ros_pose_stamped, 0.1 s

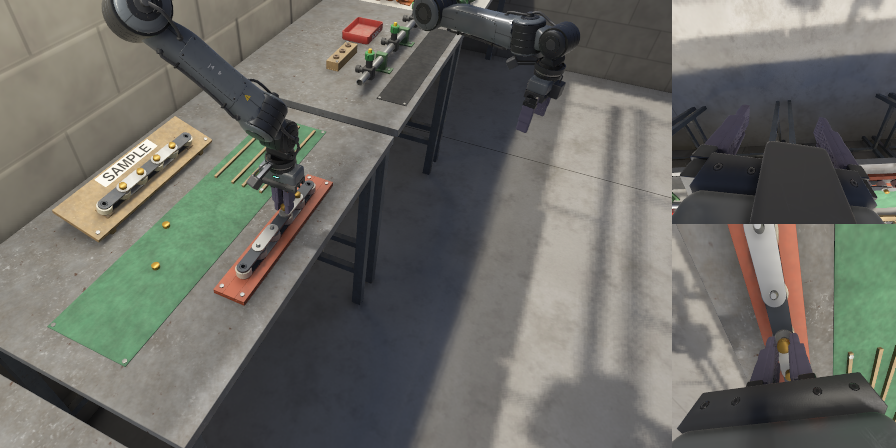R 184 -391 921, 0 0 -100, -96 -27 0, 18. L 526 185 1041, 0 0 -100, 0 -100 0, 94. Base. Camera 831 -975 1726, -45 54 -71, 76 65 2
right_pose: {position: {x: 0.1840, y: -0.3906, z: 0.9213}, orientation: {x: 0.795, y: -0.606, z: 0.001, w: 0.000}}
right_gripper: {position: 0.0179}
left_pose: {position: {x: 0.5257, y: 0.1852, z: 1.0410}, orientation: {x: 1.000, y: 0.000, z: 0.000, w: 0.000}}
left_gripper: {position: 0.0940}
base: {forward: 0.0000, left: 0.0000, turn_left: 0.000}

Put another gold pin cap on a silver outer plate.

right_pose: {position: {x: 0.1837, y: -0.3909, z: 0.9138}, orientation: {x: 0.796, y: -0.606, z: 0.000, w: 0.001}}
right_gripper: {position: 0.0000}
left_pose: {position: {x: 0.5257, y: 0.1853, z: 1.0411}, orientation: {x: 1.000, y: 0.000, z: 0.000, w: 0.000}}
base: {forward: 0.0001, left: 0.0001, turn_left: 0.000}
